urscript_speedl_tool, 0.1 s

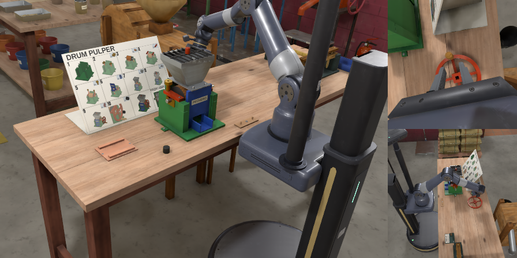R 26 681 1634, -27 91 -33, -77 1 64, 34. Base. Camera 775, 3 51 86, 100 -6 0

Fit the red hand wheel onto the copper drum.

speedl(in_tool([-0.020, -0.001, 0.037, 0.00, 0.00, 0.00]), a=5)
rq_move(177)
set_base([0.000, 0.000, 0.00])
